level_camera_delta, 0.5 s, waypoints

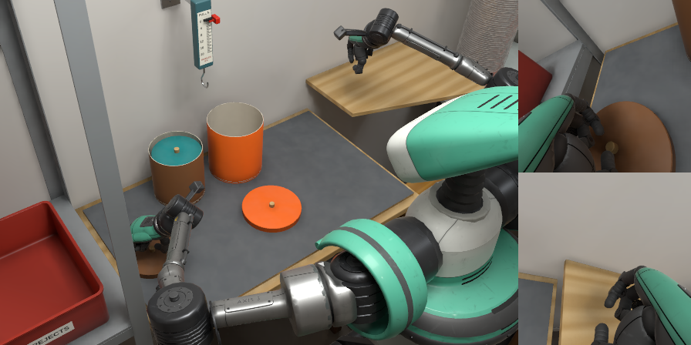R 285 848 1342, -1 100 5, -15 -5 99, 11, tips 17 29 106, 18 66 108, 6 43 74, -10 40 66, -22 39 60. L -236 1073 872, -4 100 2, 93 4 -36, 11, tips 17 -29 106, 17 -66 108, 6 -43 74, -10 -40 66, -22 -39 60. Base. Camera 1111, 2 68 73, 100 -3 0

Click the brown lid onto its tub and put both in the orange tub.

R500500500500499499499t500501500i500500500m500500499r500500500l500501499 L500519499500500500500t500500500i500500500m500500500r500500499l501500500 B500499500
